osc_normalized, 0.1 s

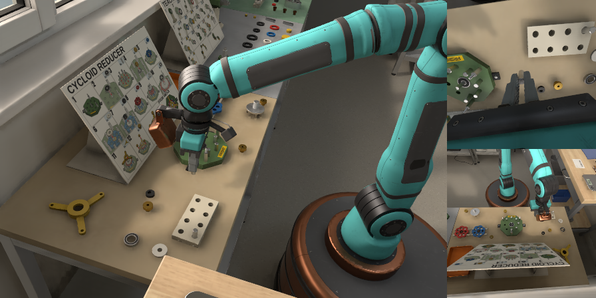R 629 193 830, 0 1 -100, -5 100 1, 11. Camera 461 851 1465, 11 -76 -64, -97 -23 10

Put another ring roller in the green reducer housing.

[0.010, -0.137, 0.006, 0.001, 0.002, -0.110, 1.00]
